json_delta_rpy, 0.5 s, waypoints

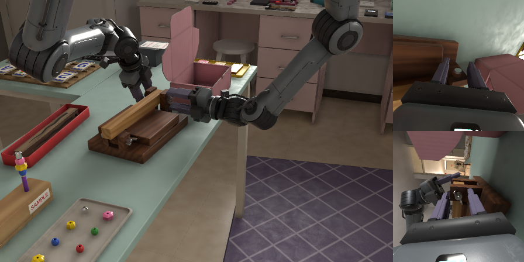R 401 42 85, 66 75 0, 19 -16 -97, 44. L 468 118 81, 32 -28 -91, 68 -60 42, 44. Base. Camera -801 286 624, 86 -22 -47, -26 -97 -1

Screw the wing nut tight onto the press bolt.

{"right": {"position": {"x": -41.5, "y": -47.1, "z": 13.1}, "rotation": {"roll": 0.0, "pitch": 0.1, "yaw": 0.0}}, "left": {"position": {"x": -17.1, "y": 22.9, "z": 66.2}}, "base": {"forward": 0.0, "left": -0.2, "turn_left": 0.0}}
